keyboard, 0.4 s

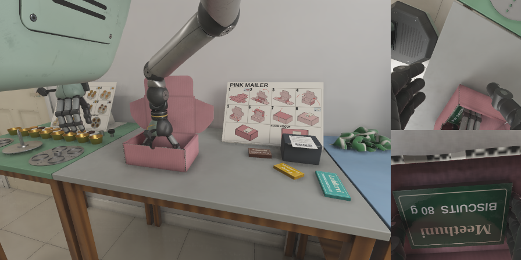R -134 323 690, 0 100 1, -96 0 28, 126, tips 0 -78 144, 23 72 146, 0 72 146, -23 72 146. L -384 171 625, 10 99 -3, -9 4 100, 85, tips 0 52 145, 23 -50 147, 0 -51 147, -23 -51 147. Base. Camera 1121, -1 31 95, 100 2 0

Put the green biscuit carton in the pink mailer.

R> f1 thumb 0 -20 -8 index 0 16 -4 middle 0 16 -4 ring 0 16 -4 L> x1
